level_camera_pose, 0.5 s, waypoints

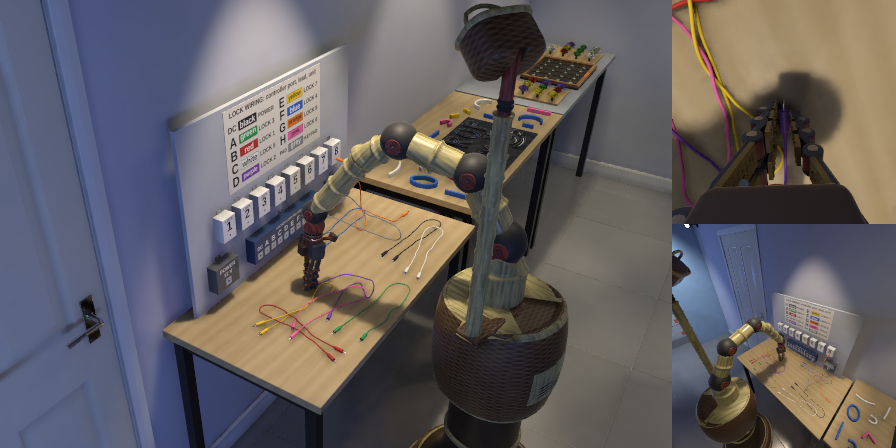R -79 1429 1869, -9 99 -6, -55 0 83, 14. Base. Camera 1453, 1 54 84, 100 -1 0
R480857717491599494445500583014 B500500500

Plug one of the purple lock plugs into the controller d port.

R484858720491599494446500584014
